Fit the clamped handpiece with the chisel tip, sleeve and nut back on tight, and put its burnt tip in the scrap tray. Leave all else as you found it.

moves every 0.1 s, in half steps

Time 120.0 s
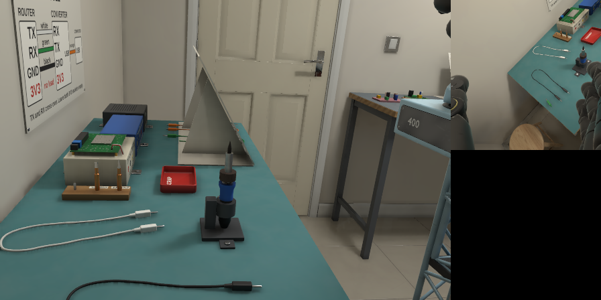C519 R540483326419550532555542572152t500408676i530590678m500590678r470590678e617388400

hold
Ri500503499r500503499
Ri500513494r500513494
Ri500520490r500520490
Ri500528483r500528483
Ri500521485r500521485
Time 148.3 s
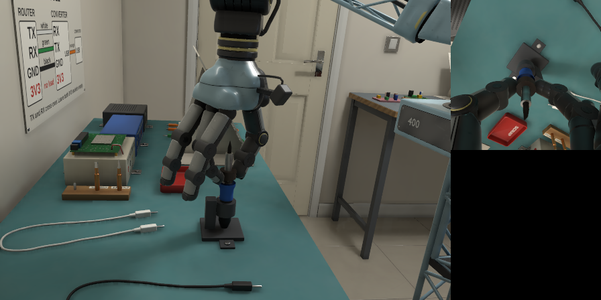C519 R505557394500600500429500430021t500477675i530594676m500521678r470594677e537460501

R500500502500420498500t500509497m500486495
R500500502502436500500t500503499m500496499
R500502500502458500500t500499500m500499500
R500502500500480500500m500500499
Rt500499500m500500499
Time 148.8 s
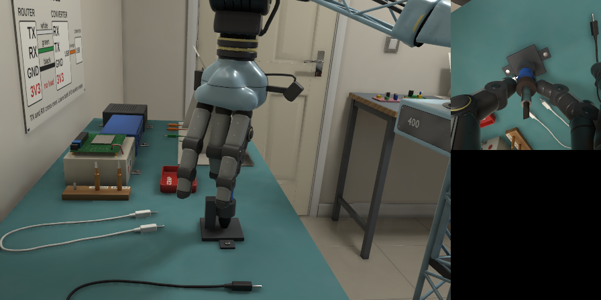C519 R505557394500600500464500407024t500475675i530594676m500523678r470594677e536466503

R500500500t500499500
Rt500496500m500503500
Rt500494500i500511494m500505500r500511494
Ri500517491r500519489
Rt500497500i500517490r500522486
R500500500500518500500i500516490r500518488
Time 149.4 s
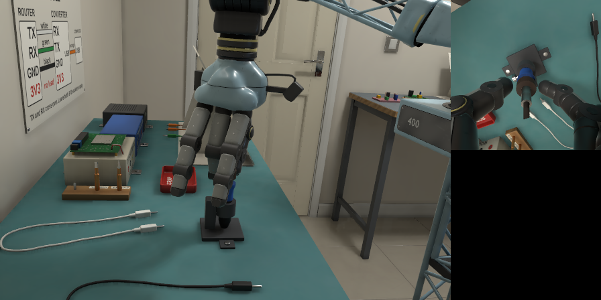C519 R505557394500600500462500407035t500470676i530611667m500528677r470614665e536466503

R500500500500546500500i500513490r500512491
R500500500500568500500i500510492r500507495e504478490
R502500500500578500500i500505496r500504497
R500500500500584500500i500503497r500502498
R500498500500584500500i500505496
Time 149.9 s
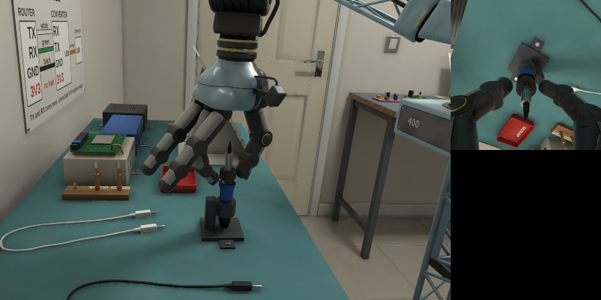C519 R505557394500600500413500451035t500470676i530622659m500528678r470624658e538459501

R500498498500584500500
R502500500500586500500
R500498500498586500500
R500500500498588500500e512466488
R500500500500588502500
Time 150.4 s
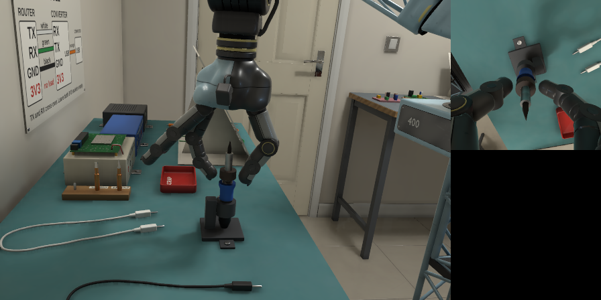C519 R505557394500600500404500529035t500470676i530625657m500528678r470624657e541448497

R500500500500588502500
R502498500500588500500
R500498500498588500500
R498498498498586500500
R500500500500586500500
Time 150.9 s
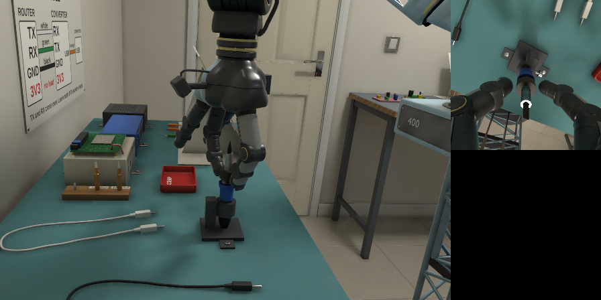C519 R505557394500600500456500590035t500470676i530625657m500528678r470624657e545437490

R500500500500588500500
R500500500500590500500
R500498500500590502500
R500498500500590502500
R500498500500592500500
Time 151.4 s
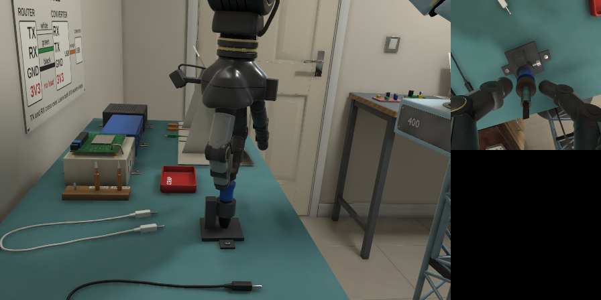C519 R505557394500600500537500593035t500470676i530625657m500528678r470624657e550425480

R500498500500592500500
R500500500500594500500
R500500500500596500500
R500498500500596500500
R500498500500594500500
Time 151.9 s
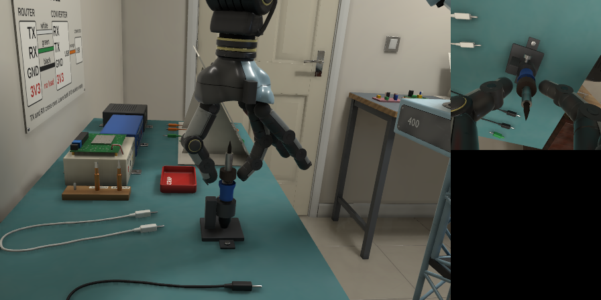C519 R505557394500600500596500529035t500470676i530625657m500528678r470624657e555414468

R500498500500596500500
R500500500500600500500
R500500500500600500500
R500498500500600500500
R500498502500600500500
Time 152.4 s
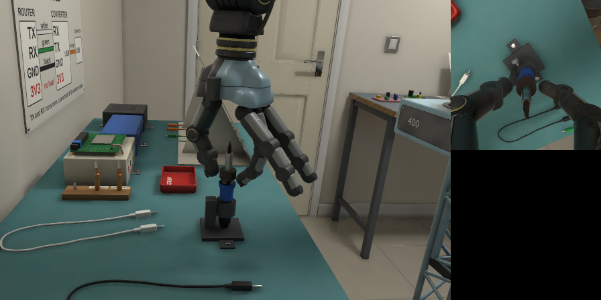C519 R505557394500600500581500441035t500470676i530625657m500528678r470624657e561406454

R500500500500600502500
R502500500500600500500
R502498500500600500500
R500498502500600500500
R500500500500598500500
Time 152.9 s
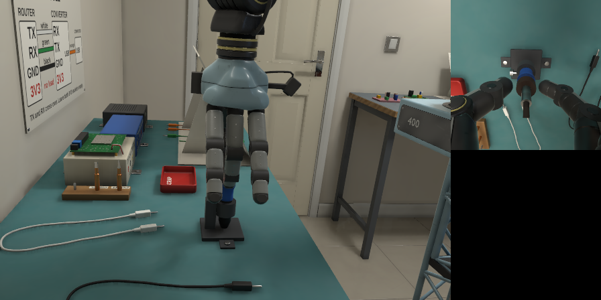C519 R505557394500600500500500400035t500470676i530625657m500528678r470624657e566402442

R500500500500598500500
R500500500500600500500
R500498500500586500500t500503500m500498500
R500498500500562500500t500504500m500496500
R500500500500532500500t500504500
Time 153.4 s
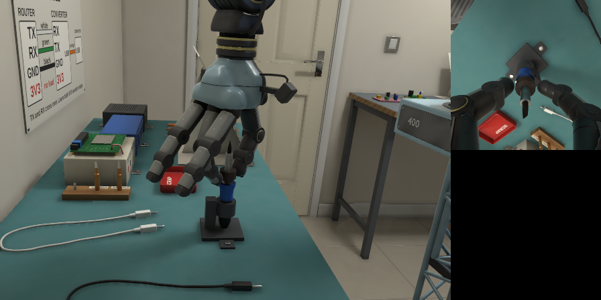C519 R505557394500600500432500427031t500472676i530625657m500526677r470624657e569399433

R502500500500504500500t500504500m500496500
R502500500500478500500t500504500m500496500e496502514
R500500500500452500500t500504500
R498500502500430500500t500502499m500497499
R498500500500414500500t500510497i500496504m500485495r500496504
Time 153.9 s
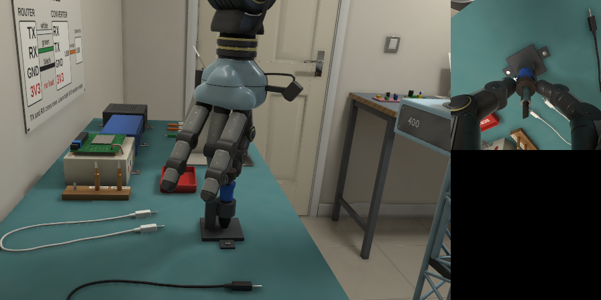C519 R505557394500600500464500407024t500475676i530625657m500522677r470624657e568400436

R500500500500404500500t500517493i500493506m500474489r500493506
R500500500500400500500t500519492i500493506m500472487r500493506
R500500502500400500500t500521492i500492506m500471487r500492506
R498498502500400500500t500520492i500492506r500492506
R498498500500400500500i500492506r500492506
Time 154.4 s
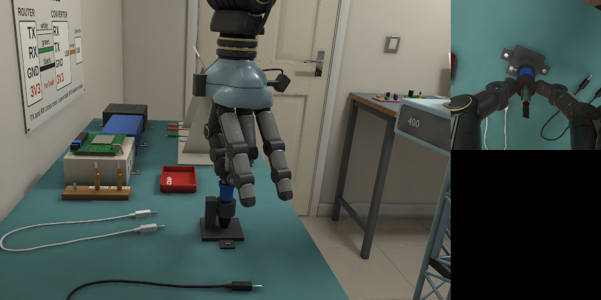C519 R505557394500600500554500416020t500477675i530613666m500521677r470613666e564403447

R500500500500400500500i500492505r500492505
R500500500500402500500i500492505r500492505e480522551
R500500500500402500500t500519493i500494504r500492505
R498500500500400500500i500493504r500492505
R500500500500400500500
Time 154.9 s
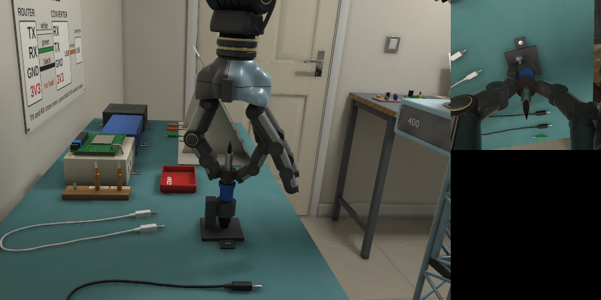C519 R505557394500600500600500493020t500478675i530602673m500521677r470601674e559409460

R500500500500402500500t500518493i500498501m500472488
R500500500500402500500i500498501
R500500500500404500500
R500500500500406500500t500517494m500473489
R500500500500406500500i500498500m500474489
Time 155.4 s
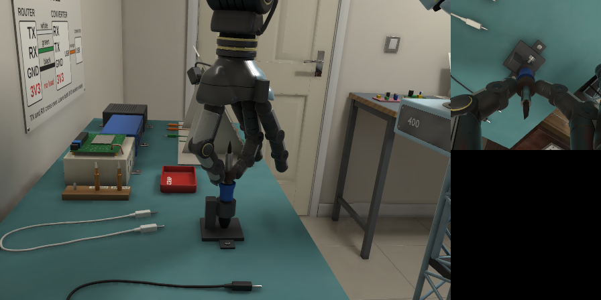C519 R505557394500600500568499573020t500477675i530599675m500521677r470599675e553419473

R500500500500406500500
R500500500500406500500i500498501
R500500500500408500500t500516494i500497501m500475490
R500500500500410500500
R500500500500410500500
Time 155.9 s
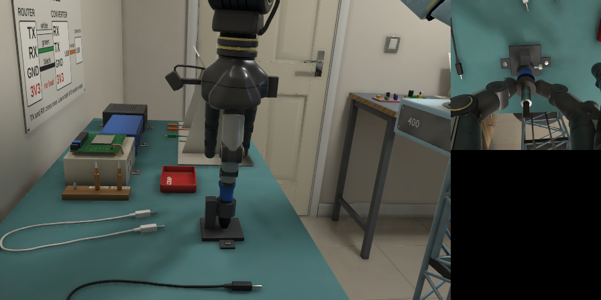C519 R505557394500600501488499599020t500477675i530595676m500521677r470599675e547430484

R500502500500410500500t500515494m500476490
R500502500500410498500
R500500500500410498500
R500500500500410500500
R500500500500412500500e485550532
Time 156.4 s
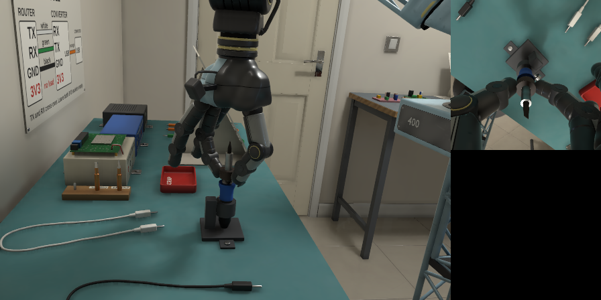C519 R505557394500600500418499558020t500477675i530595676m500521677r470599675e543441493

R500500500500414500500
R500502502500414498500
R500500502500412498500
R500500500500412500500
R500502500500414500500
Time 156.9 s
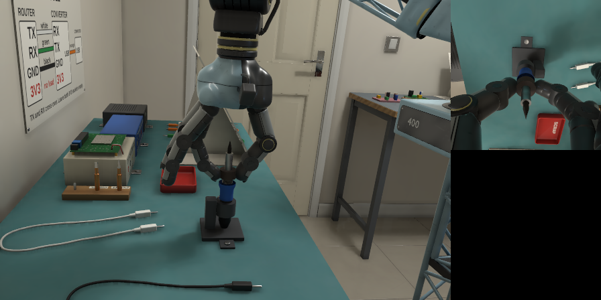C519 R505557394500600500402500481020t500477675i530595676m500521677r470599675e539454499

R500500500502416500500
R500500500502416500500
R500500500500416500500
R500500502500416498500
R500502502502424498500t500509497m500486495e488536508
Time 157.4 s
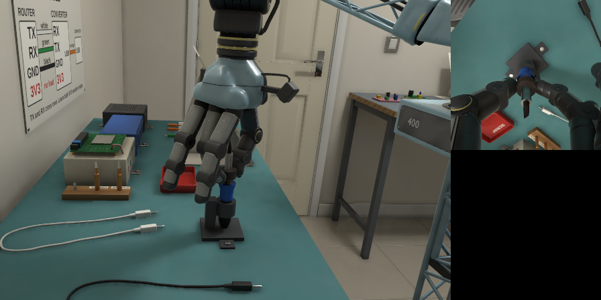C519 R505557394500600500444500417020t500477675i530595676m500521677r470599675e537463503

R500502500502442500500t500501500m500498500
R500500500500464500500t500499500m500501500
Rt500499500
Rt500499500
Rt500499500m500500499
R500500500500500500500t500496500m500504500
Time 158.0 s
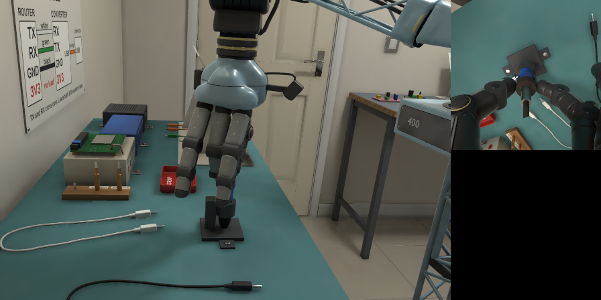C519 R505557394500600500463500407025t500475676i530595676m500523677r470599675e536467504

Rt500495500
Rt500497499i500502499r500502499
R500500500500512500500t500498500i500514493r500513492
R500500500500538500500i500520489r500519488
R500500500500562500500m500501501r500518487
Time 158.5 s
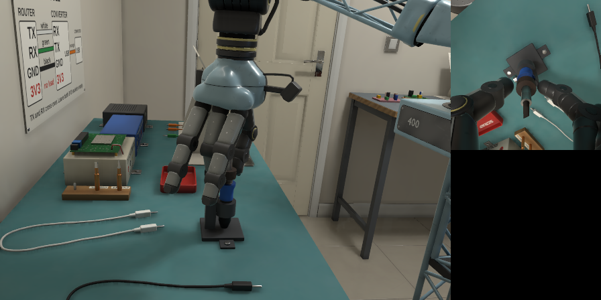C519 R505557394500600500447500415033t500471676i530610668m500527677r470614666e536465503

R502500500500576500500i500515489
R502500500500584500500t500499500i500511491r500505496e508470490
R500498500500586500500i500509493r500510492
R500498500500586500500i500505496r500509492
R500498498500586500500r500505496
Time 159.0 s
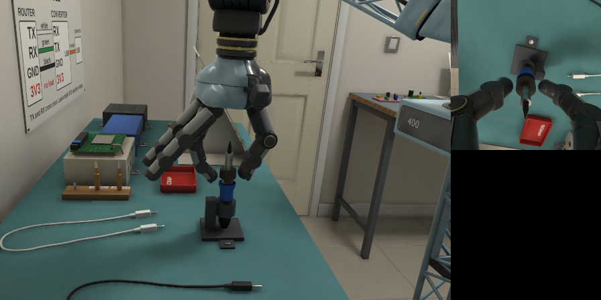C519 R505557394500600500403500477035t500470676i530624657m500528678r470623659e538456500

R500500500500586500500r500503497
R500500500498586502500r500502498
R500500500500586502500e512464486
R502498500500586500500
R500500500500586500500
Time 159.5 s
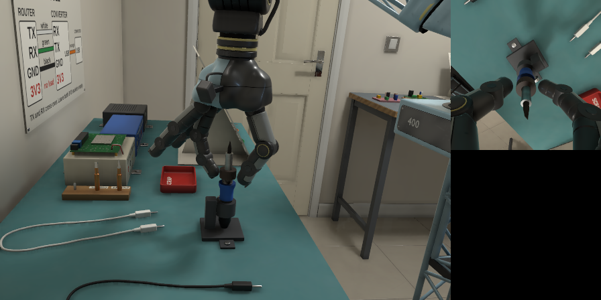C519 R505557394500600501416500554035t500470676i530624657m500528678r470625657e541446495

R500500500500588502500
R500498500498588500500
R500498498498590500500
R500500500500590500500
R500500498500588502500
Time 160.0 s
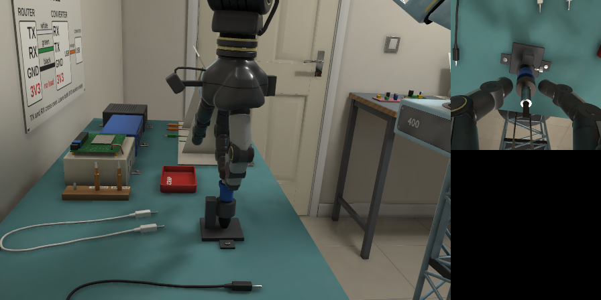C519 R505557394500600500484500599035t500470676i530624657m500528678r470625657e546434488

R498498500500588502500
R500498502500592500500
R500498500500594500500
R500500500500592500500
R500498500500592500500
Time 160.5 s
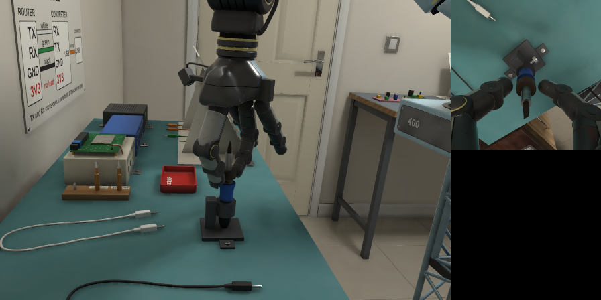C519 R505557394500600500564500577035t500470676i530624657m500528678r470625657e551422477

R498498500500594500500
R500498500500596502500
R500500500500596502500
R500500500500598500500
R500500500500588500500t500502500m500496499
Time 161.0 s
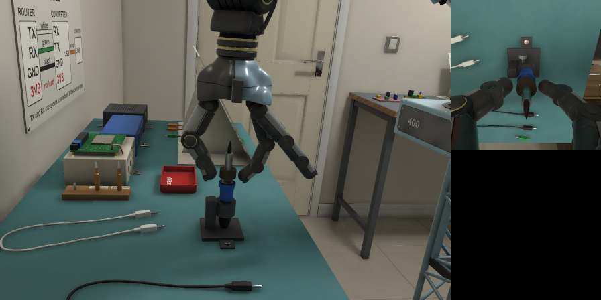C519 R505557394500600500600500498035t500470676i530624657m500528678r470625657e557412464

R500498500500566500500t500504500m500494499
R502498500500538500500t500504500m500495500
R500500502500510500500t500504500m500496500
R500500500500484500500t500504500m500501500
R500498500500456500500t500501500m500499500
